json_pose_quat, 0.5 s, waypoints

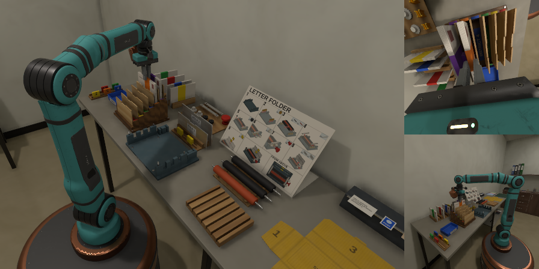R 520 253 218, 0 0 -100, -100 8 0, 10. Camera -162 -809 802, 58 56 -59, 72 -69 6
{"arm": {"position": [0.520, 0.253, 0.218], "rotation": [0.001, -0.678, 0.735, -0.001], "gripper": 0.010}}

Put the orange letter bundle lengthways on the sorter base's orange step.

{"arm": {"position": [0.520, 0.253, 0.215], "gripper": 0.020}}
